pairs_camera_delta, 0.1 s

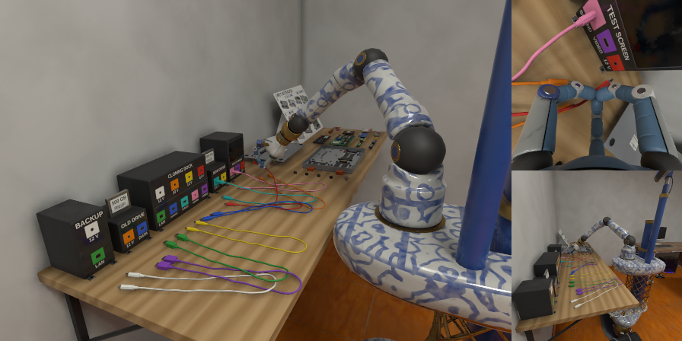R 12 -27 1372, -57 58 57, 6 -67 74, 4, tips 0 -10 132, 6 4 130, -10 7 133. Base. Camera 494, -4 -94 -34

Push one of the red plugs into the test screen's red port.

position x=-15 y=+10 z=+9 rotation rx=-0.1 ry=-1.9 rz=+0.0 grip=-4 thumb thumb_x=+0 thumb_y=+3 thumb_z=-2 index index_x=+0 index_y=+0 index_z=+1 middle middle_x=+3 middle_y=-3 middle_z=-2 | base forward=+0 left=+0 turn_left=+0.0
